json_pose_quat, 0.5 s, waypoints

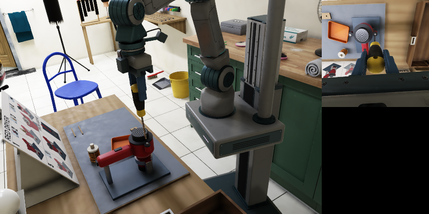R 433 280 333, 0 -1 -100, -31 95 -1, 32. Base. Camera 514 949 647, -18 -86 -48, -96 25 -9
{"arm": {"position": [0.433, 0.280, 0.333], "rotation": [0.001, 0.158, -0.987, 0.005], "gripper": 0.032}, "base": [0.000, 0.000, 0.000]}

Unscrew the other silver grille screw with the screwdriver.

{"arm": {"position": [0.434, 0.276, 0.334], "rotation": [-0.003, -0.436, -0.900, 0.001], "gripper": 0.023}}
